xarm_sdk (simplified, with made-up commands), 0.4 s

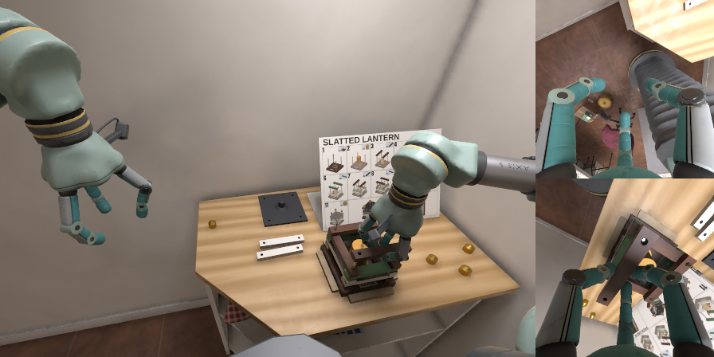R 317 -391 157, 1 0 -100, 98 -18 1, 23, tips 0 -23 147, 14 11 145, -14 11 145. L 451 108 316, 0 0 -100, 0 -100 0, 63, tips 0 40 147, 35 -20 147, -35 -20 147. Base. Camera 106 -33 606, 74 -29 -61, -36 -93 0
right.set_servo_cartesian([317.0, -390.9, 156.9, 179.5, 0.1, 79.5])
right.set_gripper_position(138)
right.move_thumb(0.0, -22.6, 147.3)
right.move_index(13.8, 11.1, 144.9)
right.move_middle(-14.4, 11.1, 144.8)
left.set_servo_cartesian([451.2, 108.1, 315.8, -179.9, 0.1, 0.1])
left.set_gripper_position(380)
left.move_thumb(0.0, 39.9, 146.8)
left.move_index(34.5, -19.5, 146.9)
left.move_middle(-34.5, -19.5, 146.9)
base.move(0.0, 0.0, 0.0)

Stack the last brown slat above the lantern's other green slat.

right.set_servo_cartesian([317.0, -390.6, 145.8, 179.1, 0.1, 79.4])
right.set_gripper_position(50)
right.move_thumb(0.0, -14.2, 144.0)
right.move_index(11.8, 7.0, 143.4)
right.move_middle(-13.1, 6.2, 144.1)
left.set_servo_cartesian([450.9, 108.1, 315.9, -179.9, 0.1, 0.1])
left.set_gripper_position(381)
left.move_thumb(0.0, 40.7, 146.9)
left.move_index(34.9, -19.6, 147.0)
left.move_middle(-34.9, -19.6, 147.0)
